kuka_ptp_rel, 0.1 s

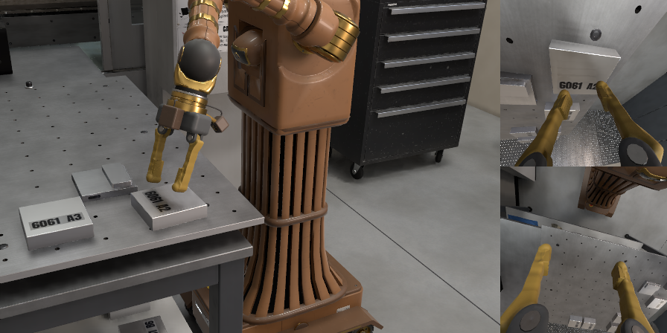R joints 136 32 86 98 131 103 -110, 363 -123 293, 0 0 -100, 0 100 0, 100. L joints 122 -4 -56 86 74 -45 -46, 546 524 64, 38 22 -90, -50 86 0, 42. Torso joints 321. Camera 819 1378 511, -41 -81 -43, -90 44 3

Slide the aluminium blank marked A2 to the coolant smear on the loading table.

L: PTP_REL {A1 -0.45, A2 0.28, A3 0.44, A4 -0.23, A5 0.30, A6 0.53, A7 -0.17}
